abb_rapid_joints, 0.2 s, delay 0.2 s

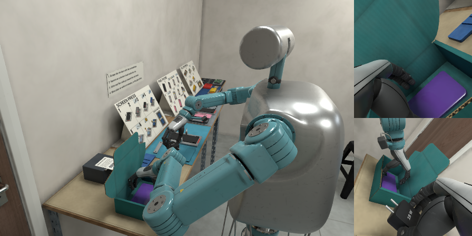R joints 54 59 -62 120 73 -44 -6, 436 -140 145, 10 18 -98, 49 85 21, 37, tips 16 21 124, 21 73 125, 5 73 125. L joints 56 30 -82 111 10 -82 82, 474 86 47, 12 0 -99, -99 -1 -12, 76, tips 15 -2 125, 21 -92 126, 3 -94 126. Torso joints 342. Base. Camera 109 790 702, 29 -87 -39, -95 -33 3
T_ROB_R: MoveAbsJ [54.2,58.7,-61.9,119.9,73.0,-43.8,-6.2], vmax, fine, tool0;
T_ROB_R: g_MoveTo 36.8;
T_ROB_R: Set_thumb [15.7,21.2,124.0];
T_ROB_R: Set_index [21.5,72.9,125.1];
T_ROB_R: Set_middle [4.9,73.1,125.2];
T_ROB_L: MoveAbsJ [55.5,30.5,-82.0,111.2,10.2,-81.9,81.8], vmax, fine, tool0;
T_ROB_L: g_MoveTo 76.0;
T_ROB_L: Set_thumb [15.3,-1.8,124.6];
T_ROB_L: Set_index [20.7,-91.9,125.7];
T_ROB_L: Set_middle [3.4,-93.6,125.5];
Set_torso [342.4];
Set_base [0.0,0.0,0.0];

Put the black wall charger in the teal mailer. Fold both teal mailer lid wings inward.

T_ROB_R: MoveAbsJ [54.3,58.7,-61.8,120.0,73.0,-44.0,-6.0], vmax, fine, tool0;
T_ROB_R: g_MoveTo 22.0;
T_ROB_R: Set_thumb [17.4,46.2,117.0];
T_ROB_R: Set_index [20.1,56.3,121.0];
T_ROB_R: Set_middle [4.1,64.8,122.7];
T_ROB_L: MoveAbsJ [61.3,34.1,-77.0,122.0,19.8,-88.7,76.0], vmax, fine, tool0;
T_ROB_L: g_MoveTo 78.2;
T_ROB_L: Set_thumb [15.6,-0.1,124.5];
T_ROB_L: Set_index [20.7,-93.0,125.5];
T_ROB_L: Set_middle [4.4,-93.6,125.5];
Set_base [0.0,-0.1,0.0];
